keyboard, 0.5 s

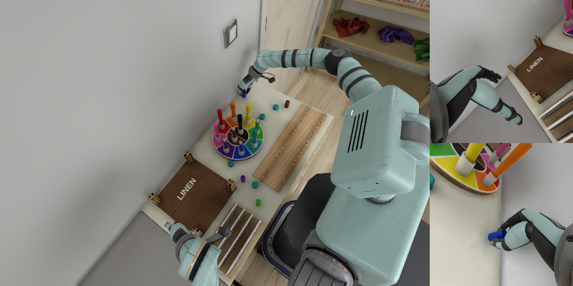R 37 905 758, -5 99 12, -92 0 -40, 7, tips 13 26 105, 13 55 105, 5 36 62. L -160 678 76, 0 100 0, 80 0 -60, 81, tips 13 10 103, 18 -89 104, 3 -90 105. Base. Camera 1684, -11 87 47, 99 12 0

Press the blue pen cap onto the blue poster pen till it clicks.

R> a5 r95 s42 x7 thumb 0 7 -2 index 1 -6 -2 middle 0 0 -5
